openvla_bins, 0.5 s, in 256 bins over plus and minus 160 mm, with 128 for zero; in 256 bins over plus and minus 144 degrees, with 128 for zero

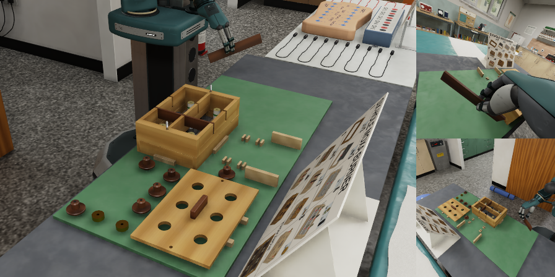R 59 -270 1374, 31 80 51, 22 46 -86, 1, tips 15 40 125, 24 55 126, 7 56 125. Base. Camera 664, 3 -85 -53

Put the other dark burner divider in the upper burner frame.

95 153 81 129 142 130 0 128 128 128 128 128 128 128 128 128 128 128 128
